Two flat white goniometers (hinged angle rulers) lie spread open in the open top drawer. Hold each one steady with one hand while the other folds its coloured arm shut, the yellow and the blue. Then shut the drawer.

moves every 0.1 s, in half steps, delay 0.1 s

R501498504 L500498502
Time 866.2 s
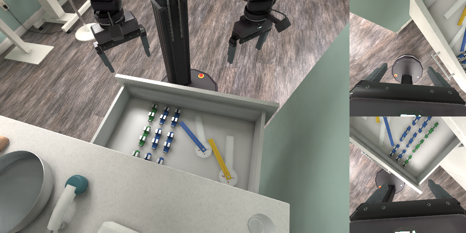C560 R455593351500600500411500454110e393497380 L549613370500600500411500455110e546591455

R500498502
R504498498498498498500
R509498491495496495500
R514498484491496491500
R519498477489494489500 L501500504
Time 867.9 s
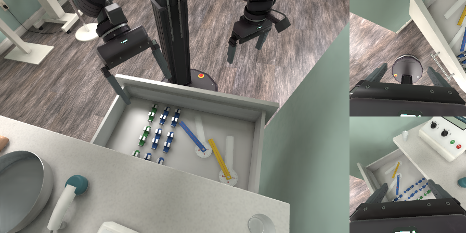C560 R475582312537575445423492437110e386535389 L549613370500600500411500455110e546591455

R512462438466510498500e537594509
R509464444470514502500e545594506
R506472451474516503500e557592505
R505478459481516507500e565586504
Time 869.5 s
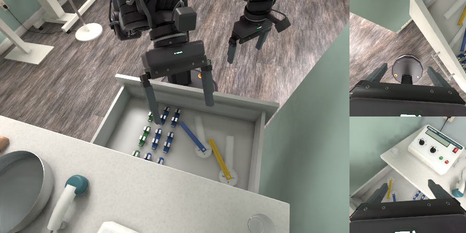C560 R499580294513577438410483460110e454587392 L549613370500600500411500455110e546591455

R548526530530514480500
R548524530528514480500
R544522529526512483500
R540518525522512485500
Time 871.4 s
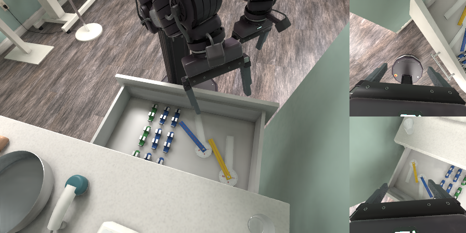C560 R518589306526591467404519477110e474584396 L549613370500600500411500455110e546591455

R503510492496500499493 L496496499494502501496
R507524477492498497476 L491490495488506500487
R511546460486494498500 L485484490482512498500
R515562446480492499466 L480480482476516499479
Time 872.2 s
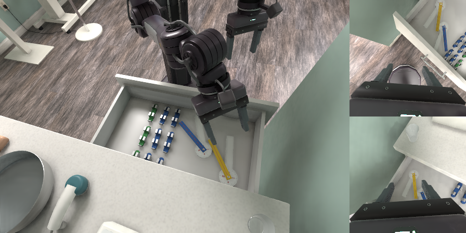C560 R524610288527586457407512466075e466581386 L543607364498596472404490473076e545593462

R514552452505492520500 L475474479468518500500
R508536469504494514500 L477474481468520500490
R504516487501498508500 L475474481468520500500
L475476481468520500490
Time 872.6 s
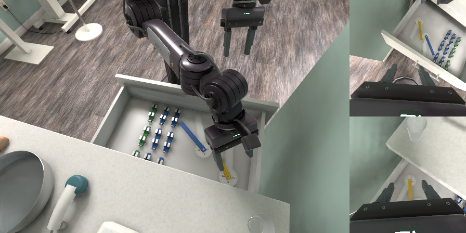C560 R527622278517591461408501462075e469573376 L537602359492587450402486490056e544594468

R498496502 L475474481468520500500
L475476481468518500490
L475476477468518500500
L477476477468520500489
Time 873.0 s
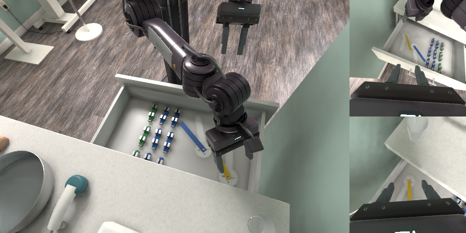C560 R526621278517591461408500462075e469573376 L532597355485574435401486506035e544594473

L475474479468520500500
L473474481468520500490
L475476481468520500500
L477476481470518500493
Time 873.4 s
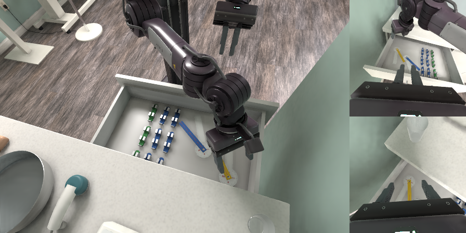C560 R526621277517591461408500462075e469573375 L527592349474556422404490524014e541594476

L477476481470518502500
L477476481470518502495
L482482486476514501500
L489486491484510500500
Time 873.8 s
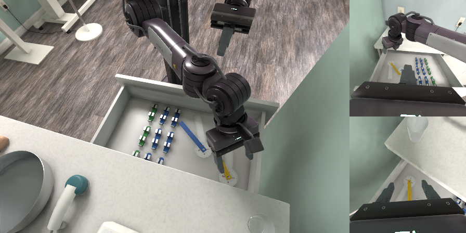C560 R526621277517591461408500462075e469573375 L521587344462537415408496539000e542594475

L494492497492506499500
hold
hold
hold
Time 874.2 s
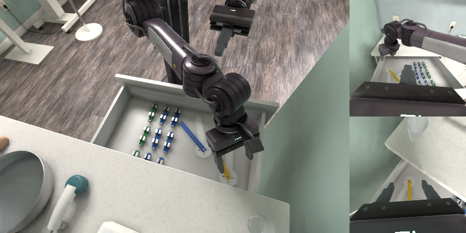C560 R526621277517591461408500462075e469573376 L520585343458531415410500544000e543594474

hold
hold
L501498504
hold
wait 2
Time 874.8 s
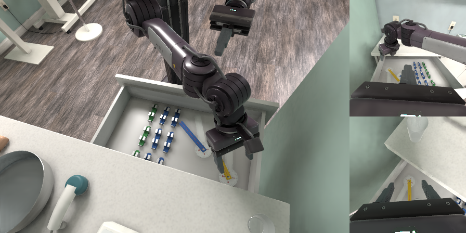C560 R526621277517591461408500462075e469573376 L520585343458531415410500544000e543594474

R501502504 L501502504
R501512504e499510492 L501514504e498516496
R501528504e499528492 L500530502e497534494
R498542502e501538496 L498542502e499542496
R500550500e503536496 L500550502e502542500
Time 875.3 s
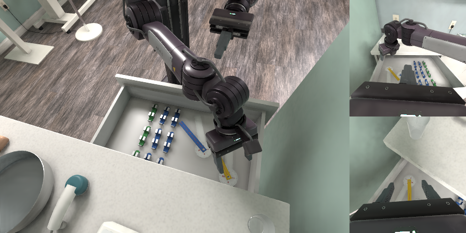C560 R526625278516591461408500462075e468576375 L520589343458531415410500544000e543597474

R500548502e503536496 L500550502e502540500
R501536504e504536498 L500540502e501540496
R501534504e504536498 L501536504e501540496
R501536504e503536496 L501536504e501540496
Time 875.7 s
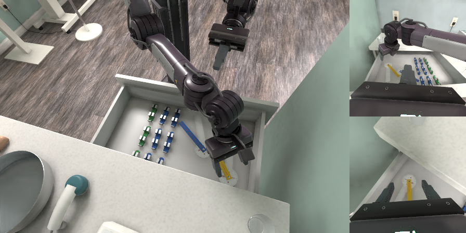C560 R527637277517591461408500462075e468588375 L520601343458531415410500544000e543609475

R500536502e501536496 L500538502e501540496
R498536502e501536496 L500536502e501540494
R498528502e503536496 L500528502e501540492
R500512502e503522496 L500514502e501528492
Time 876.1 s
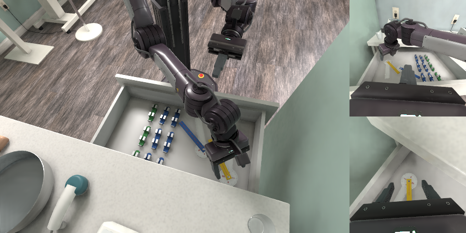C560 R526645277517591461408500462075e468594375 L520608343458531415410500544000e543615475

hold
hold
R499500504
hold
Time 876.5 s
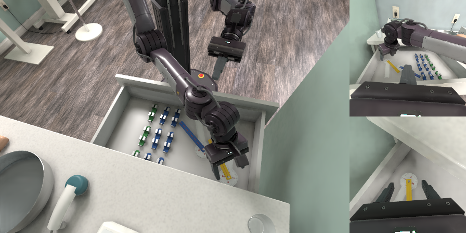C560 R527646277517591461408500462075e468598375 L520610343458531415410500544000e543619474

hold
R500504500 L500498502
R500512498
R501522494
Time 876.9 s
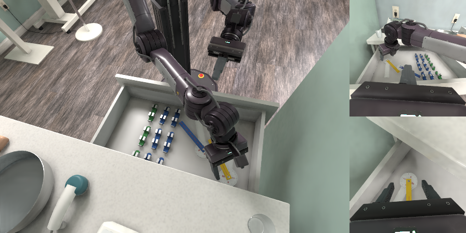C560 R526647277516591461408500462075e468597375 L520610343458531415410500544000e543619474

R501532492
R503534492
R503528492
R503518494
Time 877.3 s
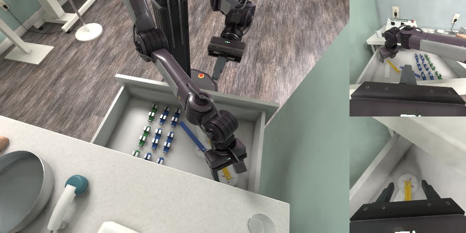C560 R527654275516591461408500462075e470595373 L520610343458531415410500544000e543619474

R502512498
hold
R500506502500498500500
hold
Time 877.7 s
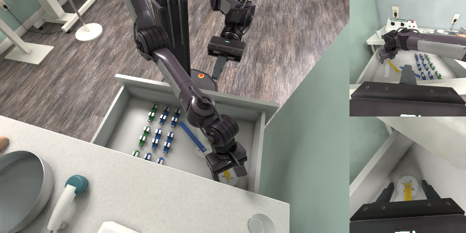C560 R527656274516590460408500462075e471593371 L520610343458531415410500544000e543619474

R500506502500500500470
R498506502500500500500
hold
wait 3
R498506502
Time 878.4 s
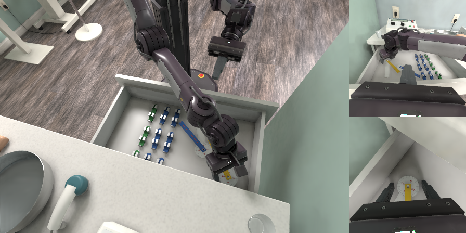C560 R527656274516590461408500461075e471593371 L520610343458531415410500544000e543619474

hold
hold
hold
hold
hold
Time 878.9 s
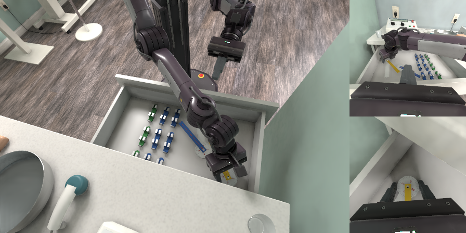C560 R527656273516590460408500461060e471593371 L520610343458531415410500544000e543619474

R501496504 L500500502
R501486504500500500500
R499470504
R499458510
R503446520
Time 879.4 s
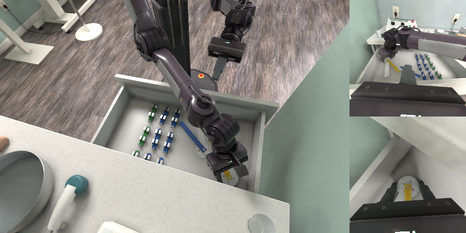C560 R527653273516590460408500461060e470594372 L520610343458531415410500544000e543619474

R508438531500498500500 L500500502
R512432543500496500500
R513428551
R516428562500496500500
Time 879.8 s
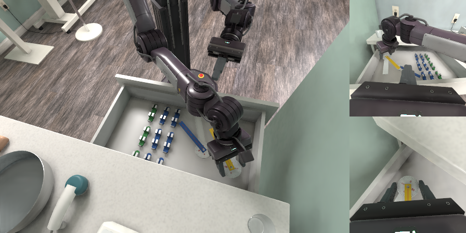C560 R529641280517590460408500460060e469598376 L520610343458531415410500544000e543619474

R519436570
R516448564500496502500 L500500502
R513460555
R512472545502498500500
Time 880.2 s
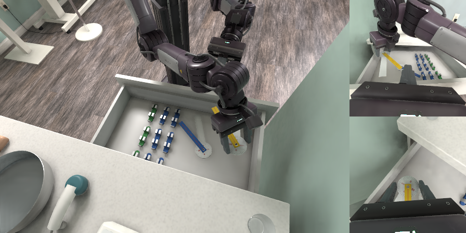C560 R532627293518590460409499458060e469604383 L520610343458531415410500544000e543619474

R511482535502498500500
R507490519500498500500
hold
R498498502
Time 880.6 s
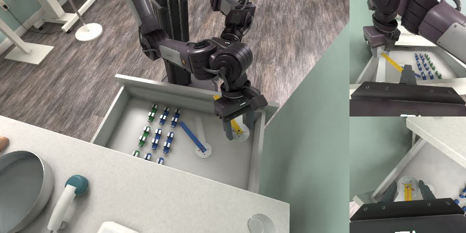C560 R534622300518590461410499456060e470605386 L520611343458531415410500544000e543619474

hold
L498500500
L493504489
L484510472498500500500
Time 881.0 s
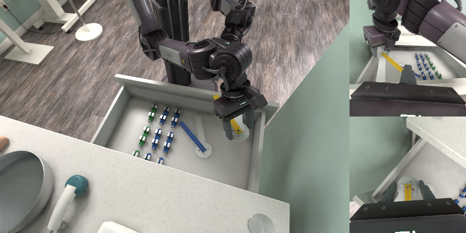C560 R534622300518590461410500456060e470605386 L519611342458531415410500544000e543619473

L476520451
L470528437
L473530445e508494453
L485530462e524496465
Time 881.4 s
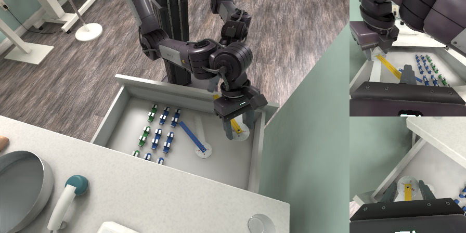C560 R534622300518590461410500456060e470605386 L515615332458530415410500544000e542618466

R501498504 L506524485e526498483
L523512503
L534504512
L538500515
